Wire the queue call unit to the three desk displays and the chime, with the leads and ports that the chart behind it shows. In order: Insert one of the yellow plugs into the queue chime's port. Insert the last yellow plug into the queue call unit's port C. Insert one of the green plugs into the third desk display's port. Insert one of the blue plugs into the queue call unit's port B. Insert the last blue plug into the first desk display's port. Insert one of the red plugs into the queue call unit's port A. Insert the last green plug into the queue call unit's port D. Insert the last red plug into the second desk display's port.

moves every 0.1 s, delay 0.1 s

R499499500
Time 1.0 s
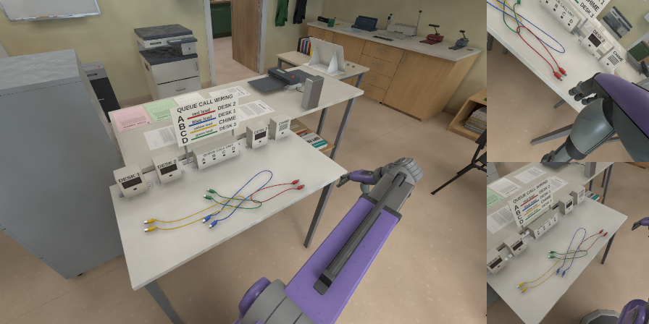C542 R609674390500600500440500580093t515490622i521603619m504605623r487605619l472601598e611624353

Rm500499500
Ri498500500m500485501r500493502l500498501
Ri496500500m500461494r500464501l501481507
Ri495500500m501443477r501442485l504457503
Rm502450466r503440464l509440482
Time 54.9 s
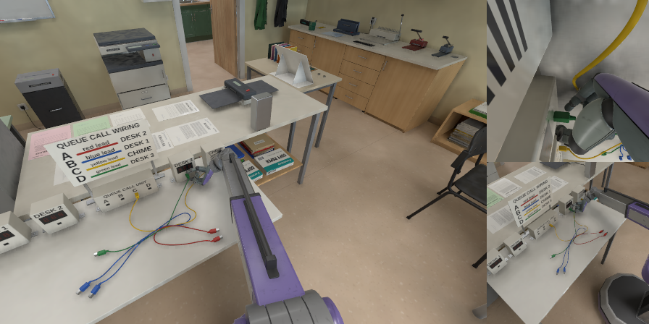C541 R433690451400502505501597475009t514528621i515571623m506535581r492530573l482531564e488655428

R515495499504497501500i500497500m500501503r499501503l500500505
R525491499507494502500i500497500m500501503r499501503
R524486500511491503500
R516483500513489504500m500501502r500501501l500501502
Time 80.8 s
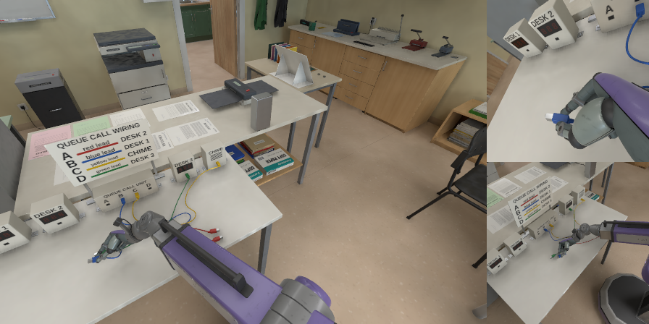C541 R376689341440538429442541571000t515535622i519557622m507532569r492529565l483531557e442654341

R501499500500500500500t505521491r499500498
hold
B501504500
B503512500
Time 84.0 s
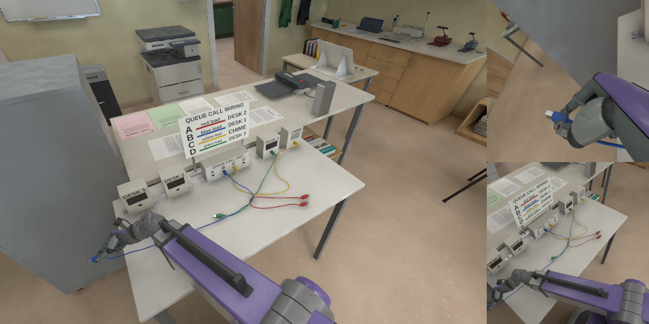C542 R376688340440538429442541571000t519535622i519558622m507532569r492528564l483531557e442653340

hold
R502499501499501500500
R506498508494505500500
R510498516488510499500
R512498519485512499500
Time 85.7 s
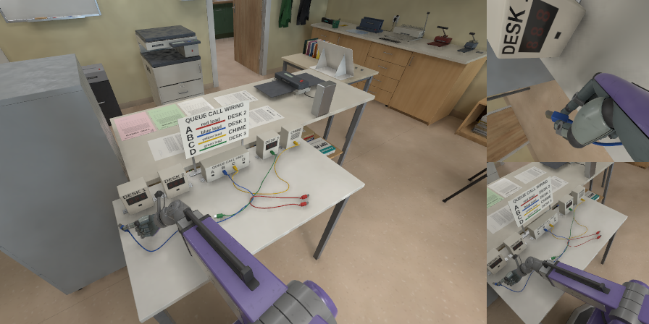C542 R390687369406500465484589543000t519535622i519558622m507532569r492528564l483531557e458656353

R509501517486513499500
R509502517485513499500
R508502516485512499500
R508502515486512499500
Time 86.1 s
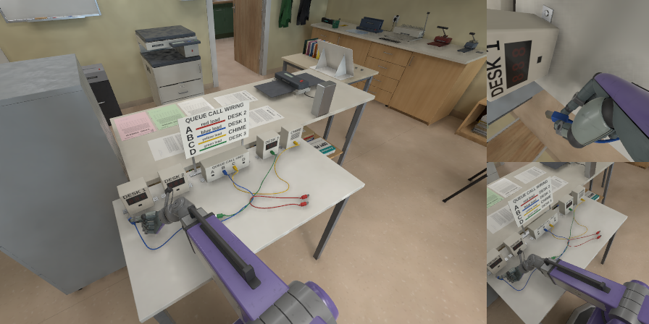C542 R394688377401496484492596526000t519535622i519558622m507532569r492528564l483531557e460656355

R507503515486512499500
R506503515486513499500
R505504515485513499500
R504505513485512499500
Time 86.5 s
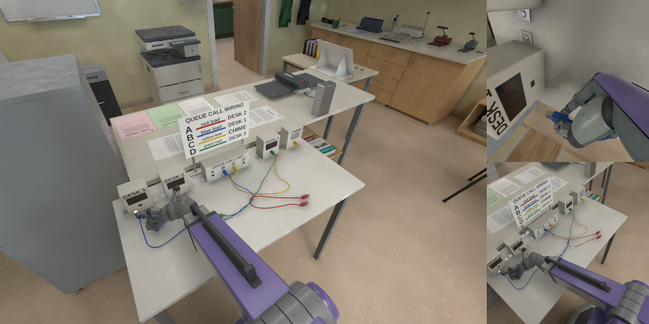C542 R396690384400496503496600506000t518535622i519558622m507532569r492528564l483531557e461656358

R502506512486512499500
R500507511486513499500
R499507510486512499500
R500505506491507499500
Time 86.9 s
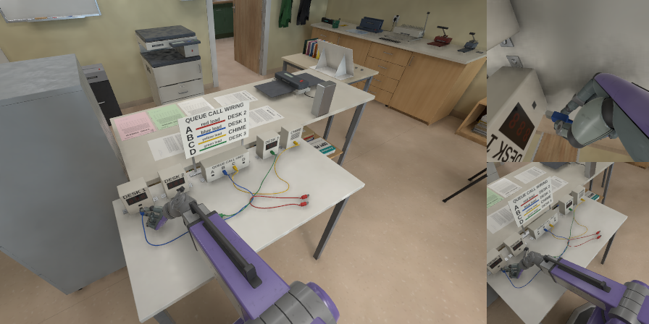C542 R396693389402500521497599486000t518535622i519558622m507532569r492528564l483531557e459657360

hold
hold
hold
R498500503504497500500
R497502506507494499500
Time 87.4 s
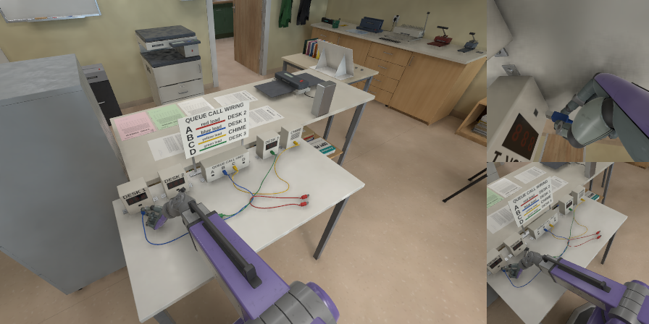C542 R396694390403501523497599483000t518535622i519558622m507532569r492528564l483531557e458658361

R496503508509493499500
R496503507508493499500
R497501506505495499500
R498500505
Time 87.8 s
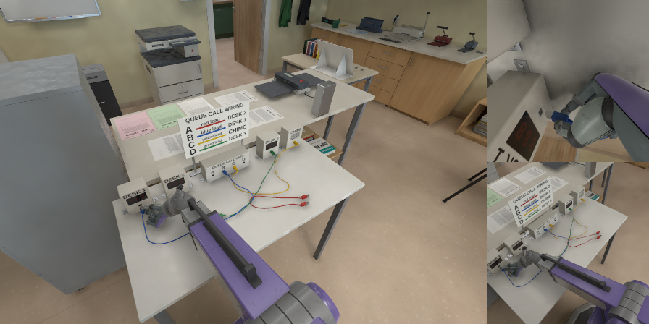C542 R394696393401500513500600494000t518535622i519558622m507532569r492528564l483531557e457659365

R498499505
R498499504
R499499504
R499499503
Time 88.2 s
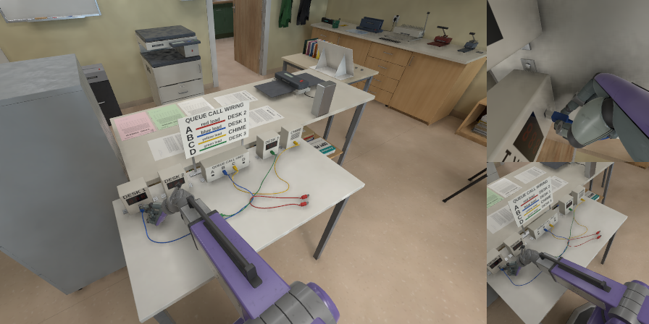C542 R393696395401501512500600495000t518535622i519558622m507532569r492528564l483531557e456659367

R499499502t501522490i500485495
hold
hold
hold
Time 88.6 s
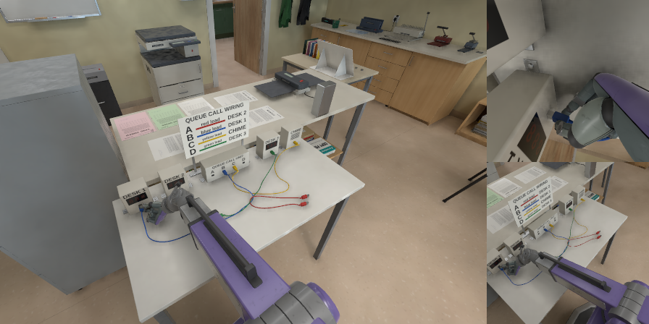C542 R392696396401501512500600495000t517536622i516558621m507532569r492528564l483531557e455659367

R499499502498500500500t503526487i503481493m500500501
R498499505496500500500t505534480i506472487
R497499506495500501500t505535480i506469486
R497499507495499501500i507466484
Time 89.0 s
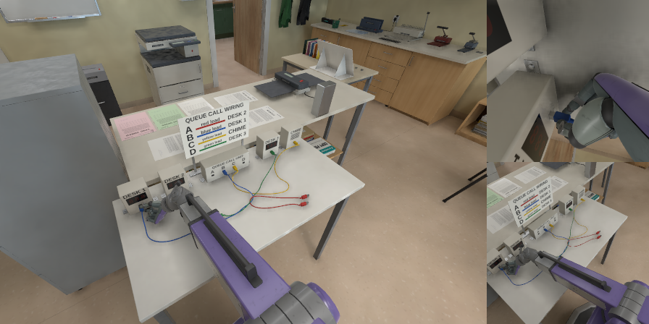C542 R392695397401501512500600491000t515538621i516560622m507532570r492528564l483531557e454659370

R496499507495499500500i507465483
R496499508495500500500
R495499508495500501500
R495499508496500501500
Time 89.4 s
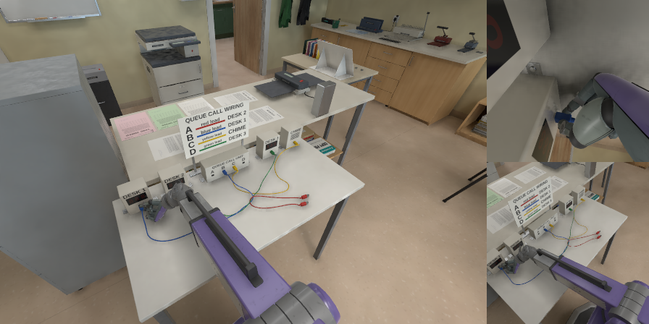C542 R391696399401502511500599483000t513539621i516560622m507532570r492528564l483531557e453659375

R496499507
R496498506499500500500
Rt508531483
hold
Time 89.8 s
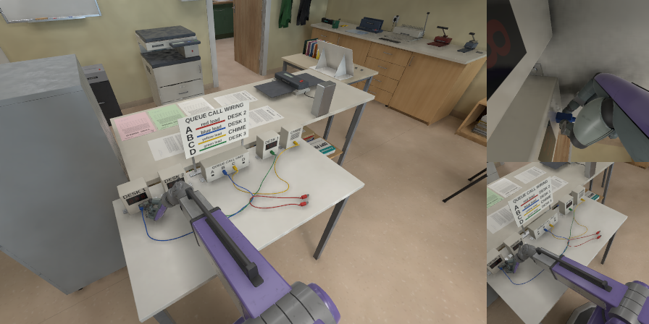C542 R390696400401502510500598480000t512540620i516561622m507532570r492528564l483531557e453659376

R497499504
R498499502
R500499499
R501499498
R501498498
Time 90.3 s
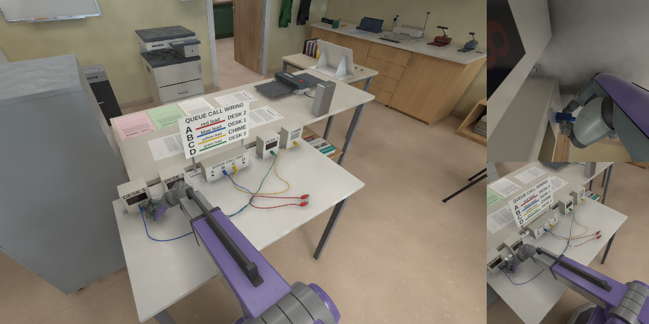C542 R391696399401502511500598481000t513540621i516561622m507532570r492528564l483531557e453659375

hold
hold
R502500499500499500500t505524488i505472489
R502500498t501509497i501490498r500500499
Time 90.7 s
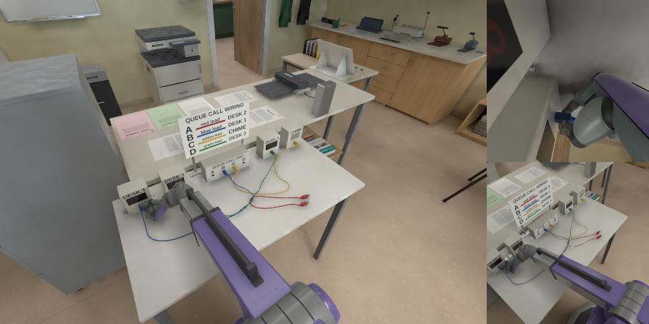C542 R391696398401502510500598481000t513539621i516561622m507532570r492528564l483531557e454659375

Rt500500499i500501500r500499500
R501500498t500500499r499500500
Rt500500499i500501500r500500499
Ri500501500r500500499
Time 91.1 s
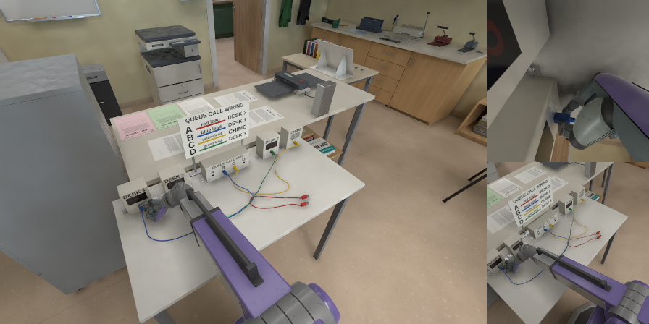C542 R391696398401502510500598481000t513536621i516562622m507532570r492528565l483531557e454659375

Rt500499500i500503501
Rt501493500i499507501m500500504r500500503l500500503
Rt501491500m500501507r500501506l500500505
Rt501493501i499502500m500500509r500501505l499501510
R502499500t501497501m499502509r499503506l500500506
